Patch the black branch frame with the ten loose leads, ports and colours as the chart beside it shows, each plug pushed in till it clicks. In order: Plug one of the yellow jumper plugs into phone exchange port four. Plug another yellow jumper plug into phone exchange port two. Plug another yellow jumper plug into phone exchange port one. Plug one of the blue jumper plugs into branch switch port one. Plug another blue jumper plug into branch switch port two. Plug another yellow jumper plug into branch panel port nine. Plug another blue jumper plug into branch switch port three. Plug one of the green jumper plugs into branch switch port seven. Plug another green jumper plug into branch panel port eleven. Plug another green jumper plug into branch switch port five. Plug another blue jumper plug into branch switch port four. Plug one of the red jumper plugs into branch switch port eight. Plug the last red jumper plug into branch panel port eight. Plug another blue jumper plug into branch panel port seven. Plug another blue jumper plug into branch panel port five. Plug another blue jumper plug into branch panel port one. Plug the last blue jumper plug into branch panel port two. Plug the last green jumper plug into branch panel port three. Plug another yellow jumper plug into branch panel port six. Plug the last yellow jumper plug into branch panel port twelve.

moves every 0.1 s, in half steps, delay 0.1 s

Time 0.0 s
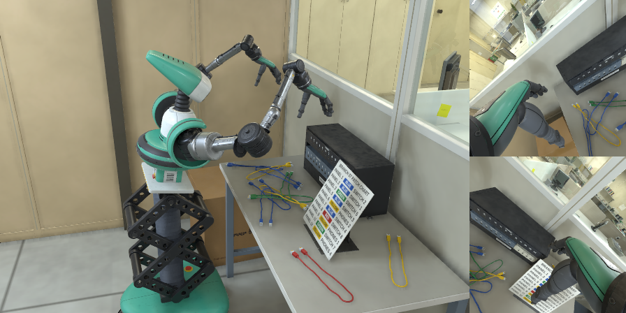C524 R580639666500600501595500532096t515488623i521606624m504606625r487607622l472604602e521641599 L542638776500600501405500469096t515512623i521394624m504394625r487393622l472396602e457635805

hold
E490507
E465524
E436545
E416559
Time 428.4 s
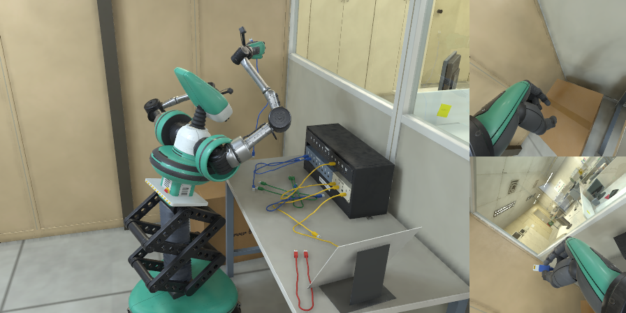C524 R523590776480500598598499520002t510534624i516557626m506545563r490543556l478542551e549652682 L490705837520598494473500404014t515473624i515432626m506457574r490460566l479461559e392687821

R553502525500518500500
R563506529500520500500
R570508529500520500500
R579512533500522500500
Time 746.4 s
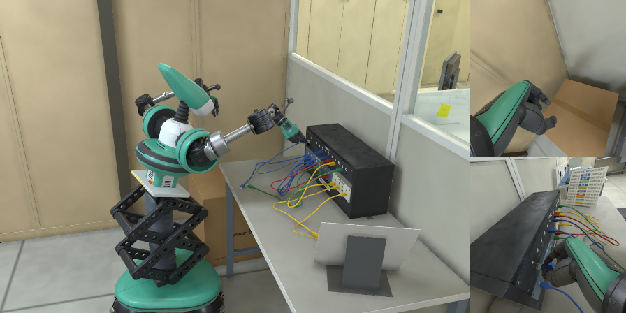C524 R589706762568571519522505403001t511536624i516560625m507545563r490543556l478542551e531659697 L473705856520598493470500405014t515473624i515432626m506457574r490460566l479461559e375687843

hold
hold
hold
hold
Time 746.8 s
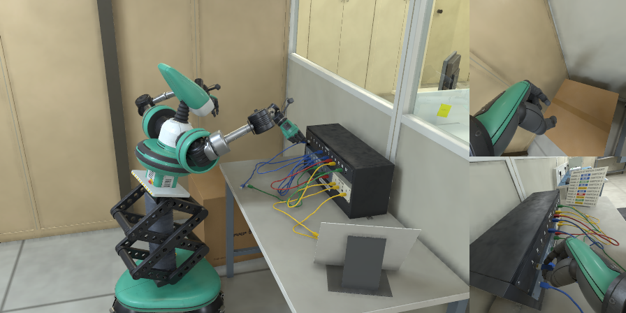C524 R589706762568571519522505403001t511536624i516560625m507545563r490543556l478542551e531659697 L473705856520598493470500405014t515473624i515432626m506457574r490460566l479461559e375687843

hold
hold
R501498498503504499500
R503498499504506500500
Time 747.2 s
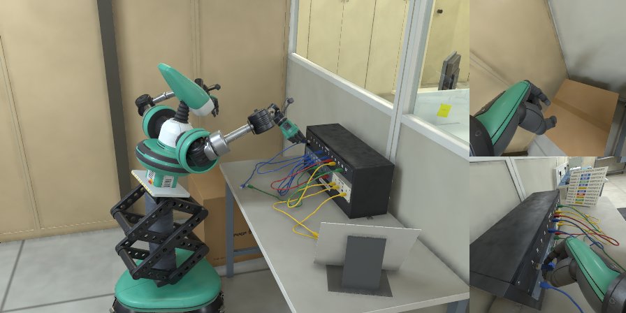C524 R589706762568571519522506403001t511536624i516560625m507545563r490543556l478542551e531659697 L473705856520598493470500405014t515473624i515432626m506457574r490460566l479461559e375687843

R506498502504506500500
R508500503
R508500503
R509500501
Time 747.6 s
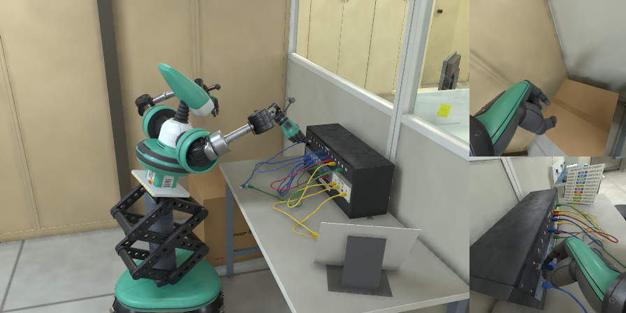C524 R590706762569570519519508402001t511536624i516560625m507545563r490543556l478542551e531660698 L473705856520598493470500405014t515473624i515432626m506457574r490460566l479461559e375687843

R509498501
R509498501t502509498
R508500503t503510497i502486495
Rt504513496i503484494
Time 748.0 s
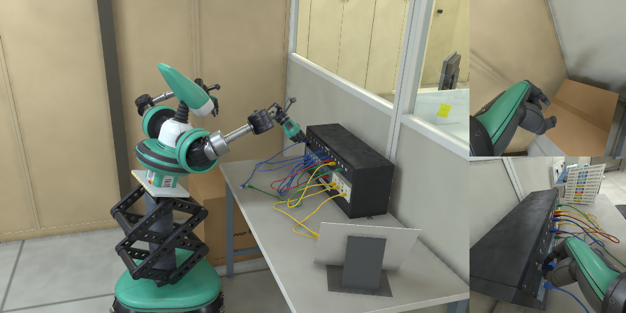C524 R591705762569570519519508402001t510536624i516560625m507545563r490543556l478542551e531660699 L473705856520598493470500405014t515473624i515432626m506457574r490460566l479461559e375687843

Rt504515495i503482493
Rt505517494i503480491
Rt505519493i503478490
Rt505522492i504475489
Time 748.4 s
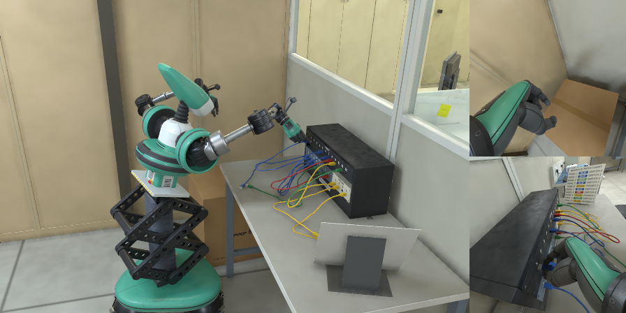C524 R592705762569570519518508402000t510536623i516559625m507545563r490543556l478542551e531660699 L473705856520598493470500405014t515473624i515432626m506457574r490460566l479461559e375687843

R510502504503502502500t507528488i506470485
R516502508506506502500t507529487i506470484
R523504512509508501500i505469484
R527506513509508501500t509527488
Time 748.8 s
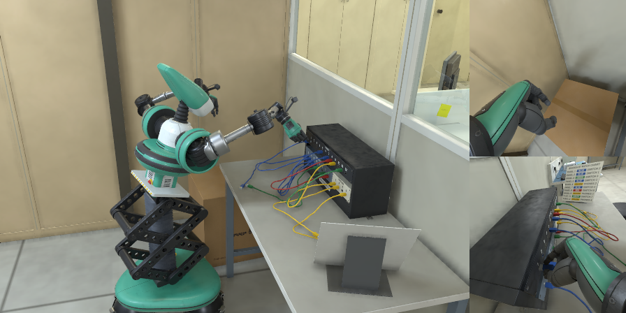C524 R592705763568571518515511402000t508538623i516559625m507545563r490543556l478542551e531661700 L473704856520598494470500405014t515473624i515432626m506457574r490460566l479461559e375687843

R527506513509506501500
R527506513509506501500t511528487i505470485
R527508513
R527508513504502500500
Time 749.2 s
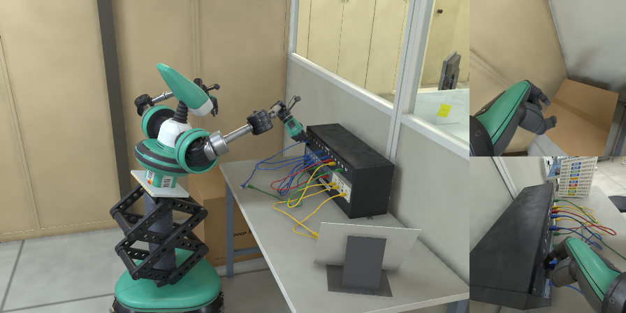C524 R594705764568571518509516402000t505541621i516561625m507545563r490543556l478542551e531662703 L472704855520598494470500405014t515473624i515432626m506457574r490460566l479461559e375687843

R527510513
hold
hold
hold
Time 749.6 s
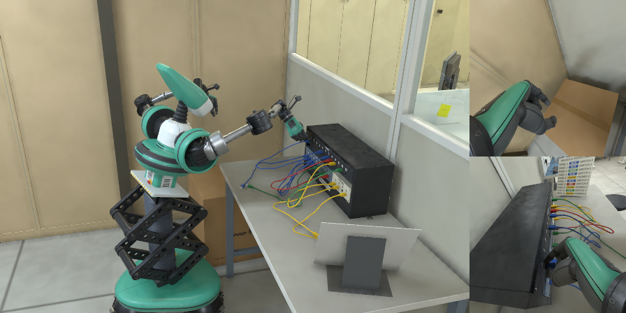C524 R594705764568571518507517402000t505543621i516562626m507545563r490543556l478542551e531663704 L472704855520598494470500405014t515473624i515432626m506457574r490460566l479461559e375687843

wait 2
R524510511
R521508511
R522508514504498498500
R525508513506500499500
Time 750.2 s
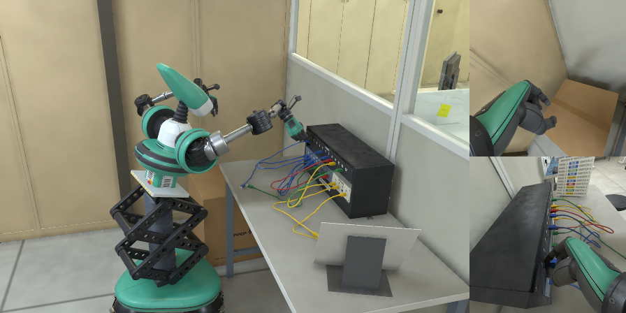C524 R594705764568571517507517402000t505543621i516563626m507545563r490543556l478542551e531663704 L472704855520598494470500405014t515473624i515432626m506457574r490460566l479461559e375688843

R526508514
R529508514504498498500
R527508513504498498500
hold
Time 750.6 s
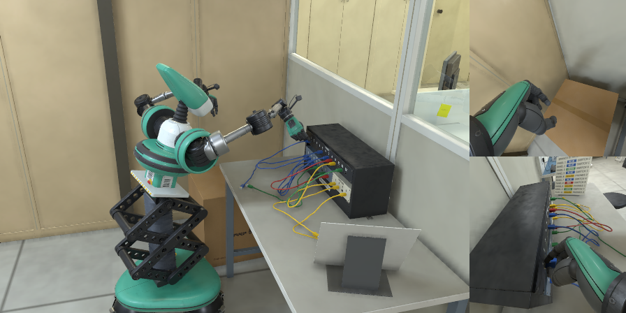C524 R594705765568571517505519402000t505544620i516564626m507545563r490543556l478542551e531663705 L472704855520598494470500405014t515473624i515432626m506457574r490460566l479461559e375687843

hold
R513510509t507512496i503481494
R501510506t501500500i500499500
R498508506t500499500i500501500
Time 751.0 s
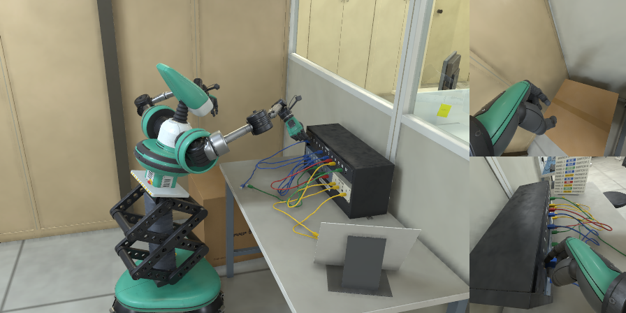C524 R594705765569570517505520402000t505544620i516564626m507545563r490543556l478542551e531663705 L472704855520598494470500405014t515473624i515432626m506457574r490460566l479461559e375688843

Rt500498500i499501500
Rt500498500i500500499
Rt500497500i500500499
Rt500497500i500501499
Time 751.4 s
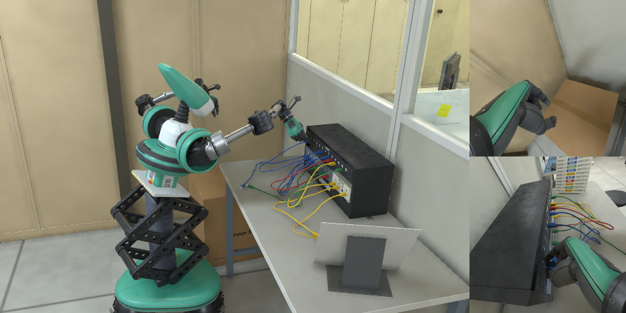C524 R594705765569570519506520402000t505542620i515569626m507545563r490543556l478542551e531663704 L473705856520598493470500405014t515473624i515432626m506457574r490460566l479461559e376688843

hold
hold
Rt500499500i500499500
R498500499
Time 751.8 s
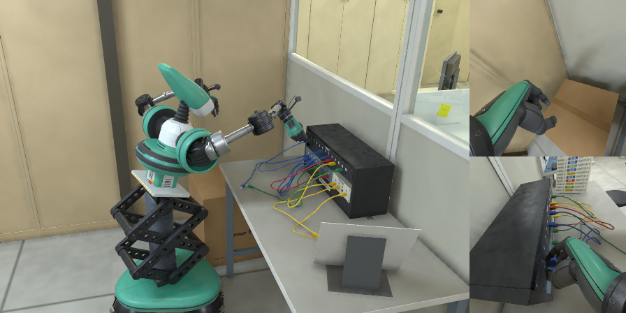C524 R594706765569570519506520402003t505539620i515570626m507545563r490543556l478542551e531663704 L473705856520598493470500405014t515473624i515432626m506457574r490460566l479461559e375688843

R495500497496496502500
R490502494491492504500
R483502489486486503500i500499500
R477502488482482503500t501497501i500499500m500500502r500499501l500499501
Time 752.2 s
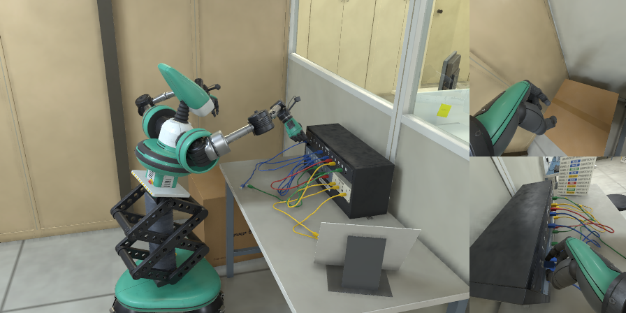C524 R593706765567572519510516402003t505539620i515569626m507545563r490543556l478542551e531662703 L473705856520598493470500405014t515473624i515432626m506457574r490460566l479461559e375687843

R478502486479482503500t506493503i500497500m500499506r500499502l500499504
R479504489481484504500t508492503i500496500r500498506l500499503
R482502491486486503500t507494503m499500506r500499504l501499506
R488500492489490502500t505496502m499500503r500497504l501499504
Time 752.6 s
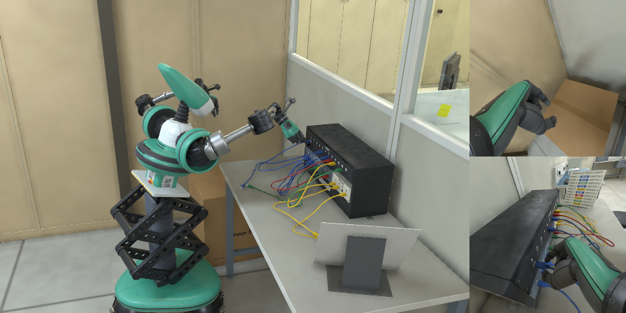C524 R588707762563576517522503403008t511532623i516566626m507544568r490541560l478540554e531660699 L473705856520598493470500405014t515473624i515432626m506457574r490460566l479461559e375687843

R493500496r500498503l501499504
Rm500500502r500499503l500500502
Rm500500502r500500502
Rt501505500i500495500m500500504r500501503l500500501
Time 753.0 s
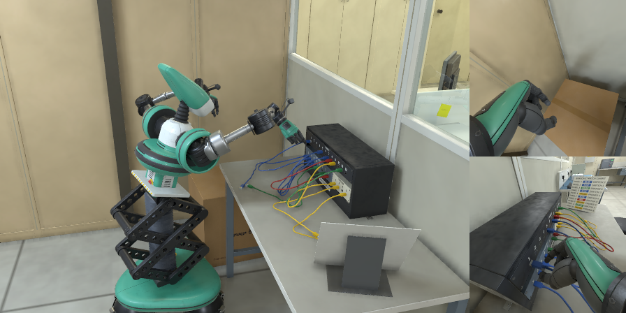C524 R587707761562577516525500403010t515529625i516565626m506544571r490539564l479539559e531659698 L473705856520598493470500405014t515473624i515432626m506457574r490460566l479461559e375687843

Rt501507500i500494500
Ri500494500
Rt500506500i501494500
Rt500506500i501494500
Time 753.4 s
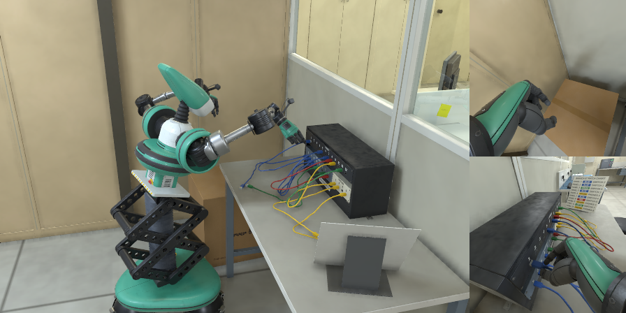C524 R587707761562577516525500403001t516535625i516559626m506543574r490540566l479539560e531659698 L473705856520598493470500405014t515473624i515432626m506457574r490460566l479461559e375687843

Rt500505500i501494500
Rt500506499i501493499
Rt500508499i501492498
Ri501492498
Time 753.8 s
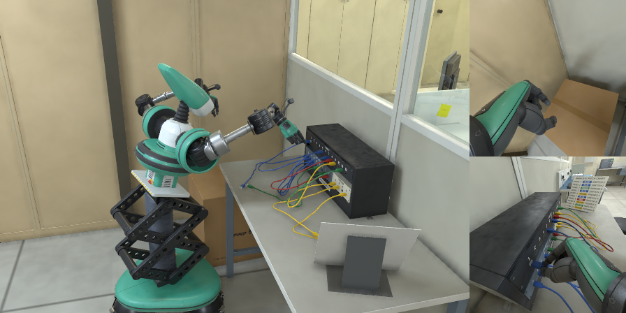C524 R587707761562577516525500403000t515538625i516555626m506544574r490540566l479539560e531659698 L473705856520598493470500405014t515473624i515432626m506457574r490460566l479461559e375687843

Rt500505498i501494498
Rt501519492i503479492m500500498r500500498l500500498
Rt503530486i506470486m500500497l501500498
R504504500t501524490i502478490
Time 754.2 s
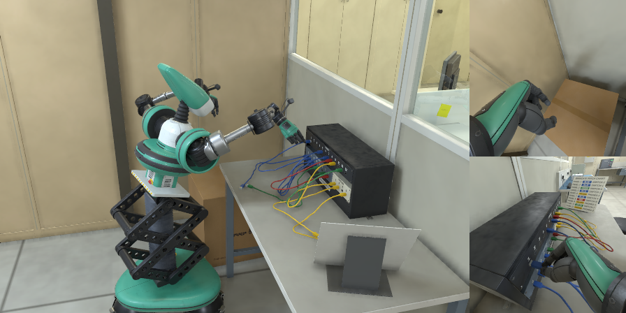C524 R586707761562577516525500403000t516539625i520550625m506544573r490540565l478539559e531659698 L473705856520598493470500405014t515473624i515432626m506457574r490460566l479461559e375687843

R505508503500498500500t500508496i498495497m500500501r499500500l501500500
Rt501494499i498512501r500500502l500500502
R503508502t501491500i498512500m500500502
Rt500489501i498512500
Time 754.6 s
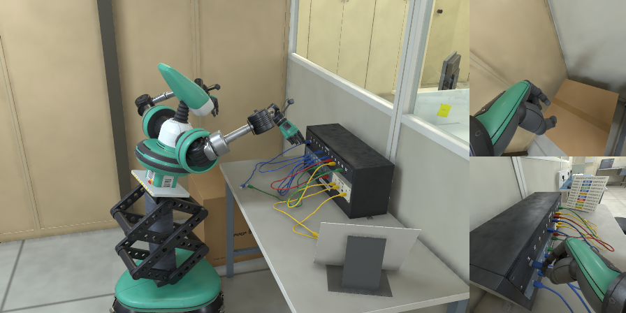C524 R587708761562577516526500403000t515539624i517554625m506544573r490540565l479539559e531660698 L473705856520598493470500405014t515473624i515432626m506457574r490460566l479461559e375687843

Rt500499501i499505501
Rt500506500i499503501
hold
Rt500507499
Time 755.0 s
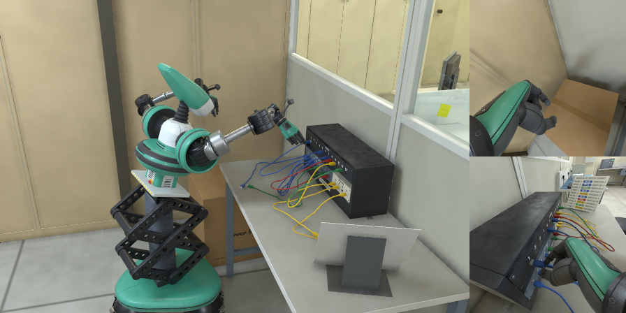C524 R587708761562577516526500403000t515536625i516560625m506544574r490540566l479539560e531660698 L473705856520598493470500405014t515473624i515432626m506457574r490460566l479461559e375687843

Rt500505500
Rt500503500
Rt501506498i501491498m500500499r500500499l500500499
Rt501507497i502490497m500500498r500500498l500500498
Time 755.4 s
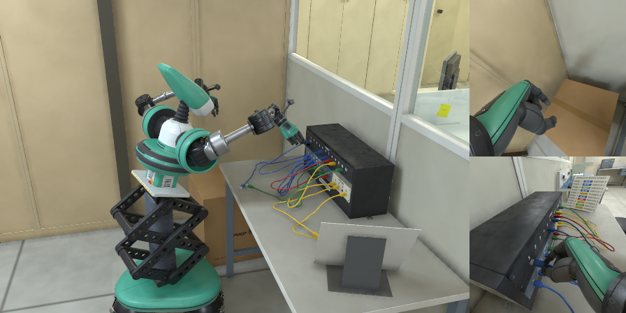C524 R587708762562577516526500403000t515540625i515562626m506544574r490540566l479539560e531660698 L473705856520598493470500405014t515473624i515432626m506457574r490460566l479461559e375688843

hold
Rm500500498r500501498
Rt501507498i501491498l500500499
Rt501508497i501491497m500500498r499501498
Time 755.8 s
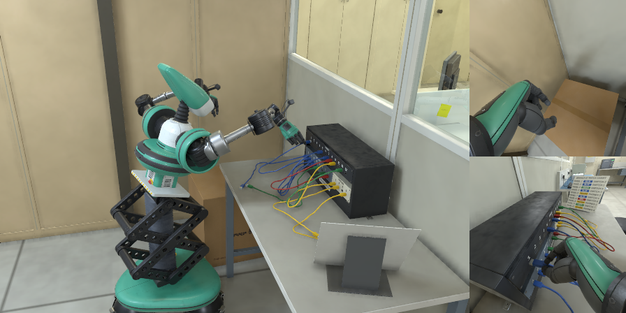C524 R587708761562577516526500403000t515542624i516559625m506544572r490540564l479539558e531660698 L473705856520598493470500405014t515473624i515432626m506457574r490460566l479461559e375688843

R504498500t502509497i502490497l500501498
R509500501t502510496i502489496
R514500504t502511496i502489496m500500499r500500499
R518500505t502512496i502487496
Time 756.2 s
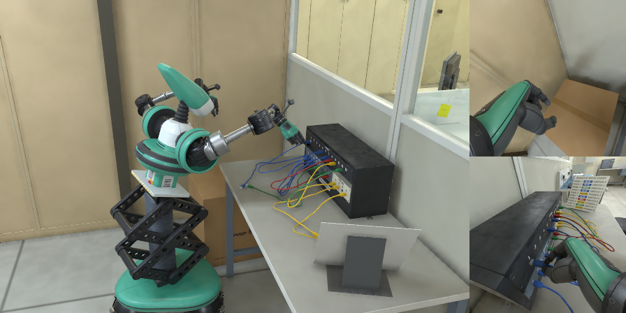C524 R587708761562577516526500403000t514543623i516557625m506544570r490541562l478540556e531660698 L473705856520598493470500405014t515473624i515432626m506457574r490460566l479461559e375687843

R523500505t502513495i502486495m500500499r500500499
R527500506t503514495i503485495m500500499l501500499
R529500507t503515494i503484494m500500498r500500499
R529502507t504516494i503483493
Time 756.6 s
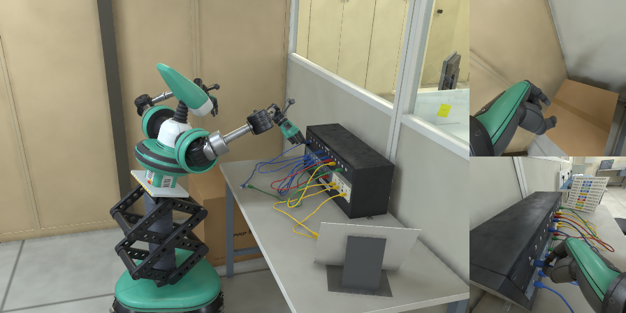C524 R588708762561578516525500403000t513544623i516558625m506544569r490541561l479540555e531660699 L472704855520598494470500405014t515473624i515432626m506457574r490460566l479461559e375687843

R529504507t504516493i503482492
Rt504517492i504481492r500501499l500500499
Rt504518492i504480492m500500499
Rt504519491i504479491
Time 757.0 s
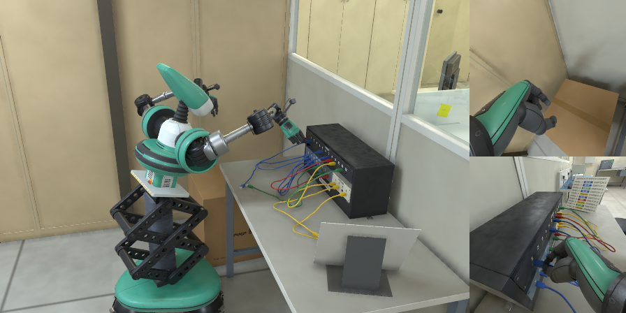C524 R588708762561578515525499403000t515545623i518557625m506544568r490541560l479540555e531661700 L472704856520598493470500405014t515473624i515432626m506457574r490460566l479461559e375687843

Rt501520491r500500499
R523500508i499480491
R504506500t503511495i502488495m500500501r500499501l501500501
R495504497t502495500i500500499m500499505r500500502l500500502
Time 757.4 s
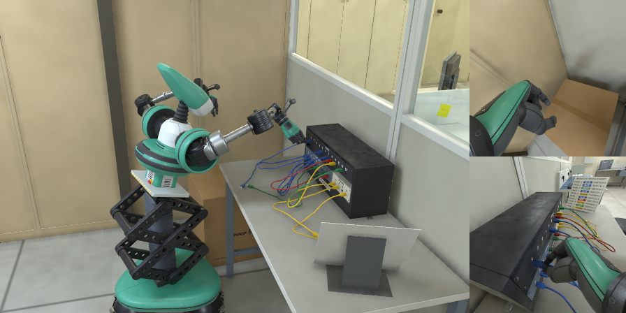C524 R589708762562577516525499403000t514545623i516556624m506544567r490541560l478540554e531661700 L472705856520598493470500405014t515473624i515432626m506457574r490460566l479461559e375687843

R495504497t501485501i499508501r500497504
Rt501484501i498510501m500501504r500498504l500500502
Rt501486501i499510501m500500502
Rt500495501i499505501m500500502l500500502
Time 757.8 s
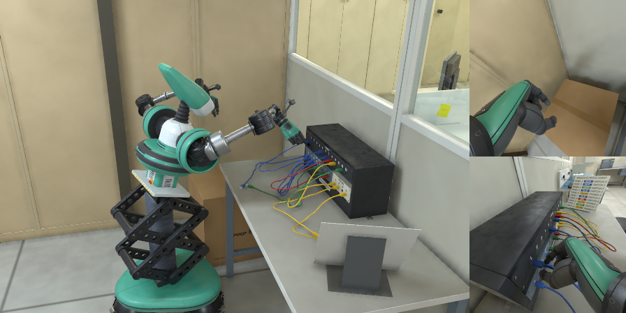C524 R588708762562577516526500403008t515530624i515563625m507544572r490539564l478540557e531660698 L473705856520598493470500405014t515473624i515432626m506457574r490460566l479461559e376688843

Rt500500501i500501500r500501501
Rt500502500i500499500r500501501
R498498499r500501501l500500501
R494494498
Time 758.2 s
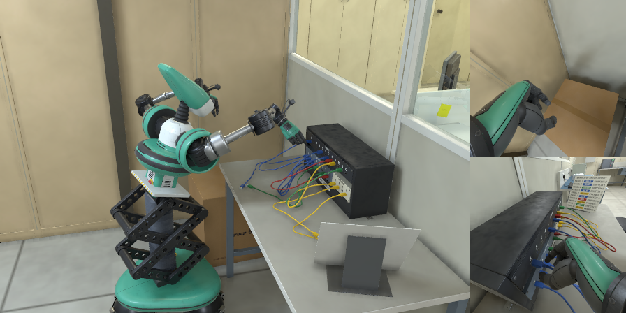C524 R588708762562577516526500403011t515528625i515566625m507543574r490540565l478540558e531660698 L473705856520598493470500405014t515473624i515432626m506457574r490460566l479461559e375687843

R486486496
R475480494l501499501
R464476489e492478483
R446478480501502503500e487468480
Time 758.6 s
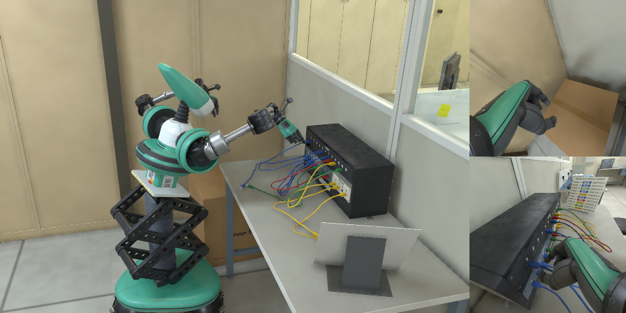C524 R584705761562577517526500403011t515529624i515565625m507543574r490540566l478539559e531659697 L473705856520598493470500405014t515473624i515432626m506457574r490460566l479461559e375687843

R428482471500504504500t500498500i500502500e480458475
R408488465498506506500e482464472
R396494462498508506500e478460472
R387506454497512508500t500499500e478464479
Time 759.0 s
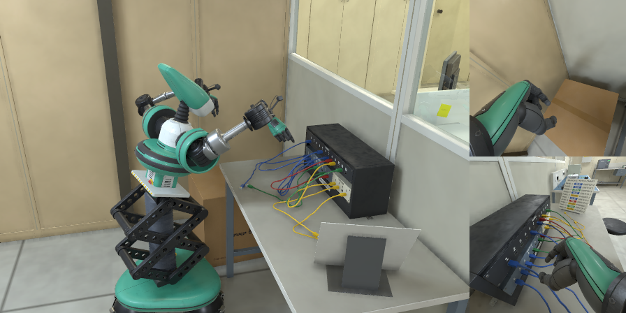C524 R568702755561578515524500403013t515527624i515567625m507544574r490540566l479539560e528651691 L473705856520598493470500405014t515473624i515432626m506457574r490460566l479461559e375688843

R384516452496516510500e484474485
R387524454496522510500e482476498
R399526457497528508500e478474512
R411526462497536505500e483482523
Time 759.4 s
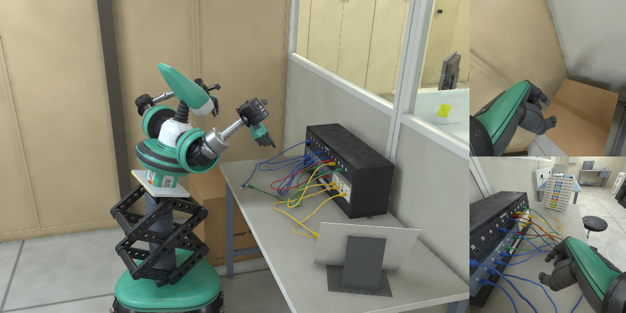C524 R545706745558581507512500401014t515527624i515567625m507544574r490540566l479539560e523645688 L473705856520598493470500405014t515473624i515432626m506457574r490460566l479461559e375687843

R422526466498544503500e492496528
R433528471497552501500e498504532
R443530473497558501500e500508533
R450528475498562499500
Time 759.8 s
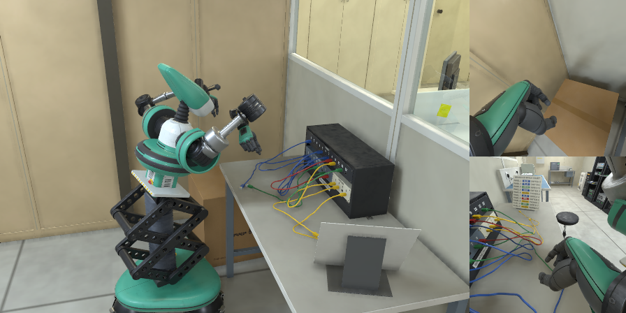C524 R530711737557581487480499402014t515527624i515567625m507544574r490540566l479539560e521643694 L473705856520598493470500405014t515473624i515432626m506457574r490460566l479461559e376688843

R451530476498564499500
R453530477497564498500
R455530478497564498500
R460532481498564499500e519524496
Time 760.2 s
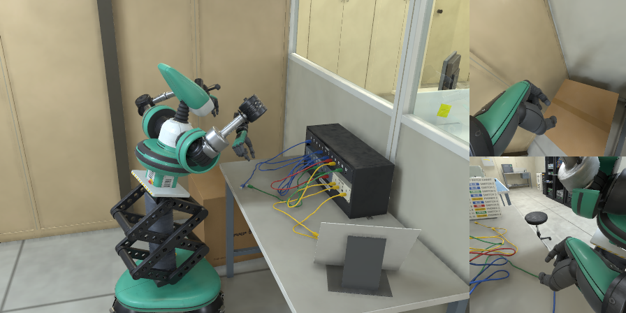C524 R519717731547580462440498420014t515527624i515567625m507544574r490540566l479539560e522645698 L473705856520598493470500405014t515473624i515432626m506457574r490460566l479461559e375687843

R466532486498564499500
R477534492498562499500
R486536500498562499500
R495538508498562499500
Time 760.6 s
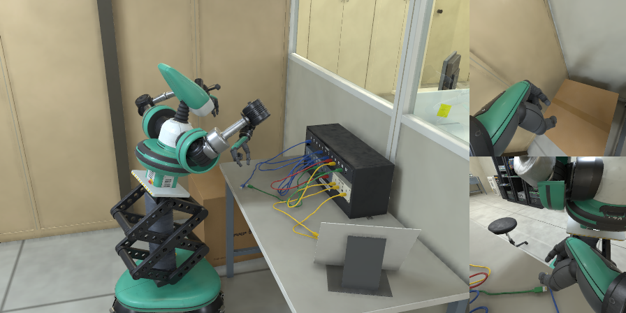C524 R512724728527579444411498454014t515527624i515567625m507544574r490540566l479539560e525650697 L473705856520598493470500405014t515473624i515432626m506457574r490460566l479461559e375688843

R505538515499562502500e533548474
R512540522499562502500e539564468
R517542522500562500500e539572461
R517540522500556500500e530564460
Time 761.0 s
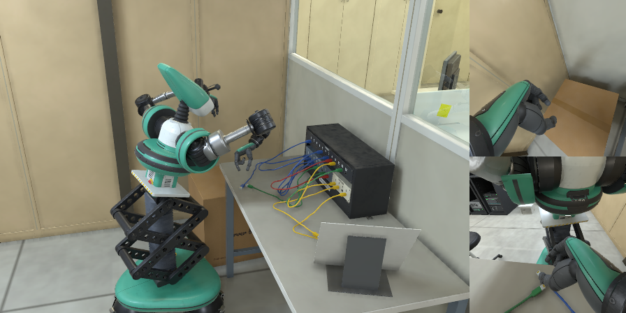C524 R513732732499578437400497498014t515527624i515567625m507544574r490540566l479539560e532659693 L473705856520598493470500405014t515473624i515432626m506457574r490460566l479461559e375687843

R514532519500550500500e520556461
R509530515500540500500e514540471
R509520513503532499500e510532473
R505516508500522500500e507526478
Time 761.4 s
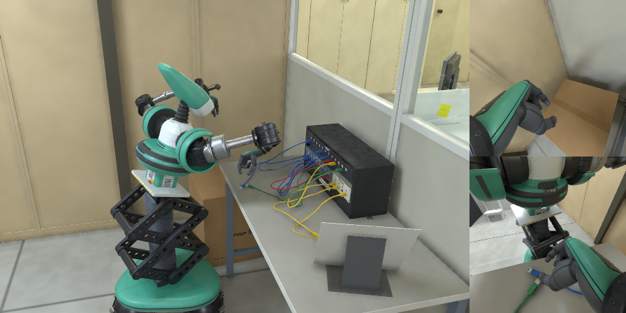C524 R515739736478577441405497531014t515527624i515567625m507544574r490540566l479539560e537670685 L473705856520598493470500405014t515473624i515432626m506457574r490460566l479461559e375687843

R504510505500514500500e505520482
hold
R500502500500502500500
hold
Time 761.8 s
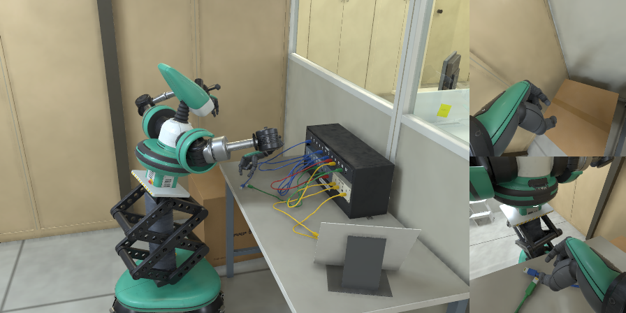C524 R515741737473577443408497539014t515527624i515567625m507544574r490540566l479539560e538674682 L473705856520598493470500405014t515473624i515432626m506457574r490460566l479461559e375688843

hold
R496504491
R493512481500502500500
R491522470e502518471
R489528465t500502500i500497500e504532464
